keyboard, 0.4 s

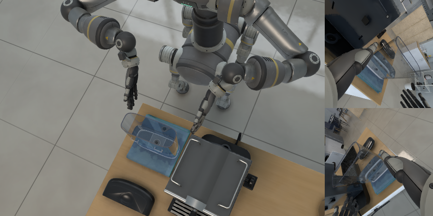R -215 1032 444, 68 24 -69, -65 63 -42, 23, tips 47 87 62, 22 118 85, 4 126 89, -15 122 82, -33 104 71. L -71 1038 389, -99 17 -1, -9 -47 88, 23, tips 46 -87 63, 22 -118 85, 3 -128 86, -15 -122 82, -33 -102 74. Camera 1222, -13 93 35, 99 14 0

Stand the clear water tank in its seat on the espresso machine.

R> a13 s39 middle 0 2 -2 L> a25 r1 s31
